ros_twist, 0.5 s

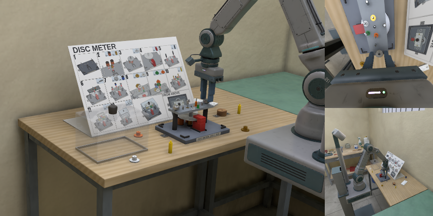R 486 80 116, 0 -1 -100, 100 -7 0, 30. Base. Camera -737 1322 631, 73 -61 -31, -63 -78 5

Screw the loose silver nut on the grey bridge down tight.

twist: {linear: {x: 0.001, y: -0.001, z: -0.002}, angular: {x: 0.00, y: 0.00, z: 1.51}}
gripper: {position: 0.030}
cmd_vel: {linear: {x: 0.000, y: 0.000}, angular: {z: 0.000}}
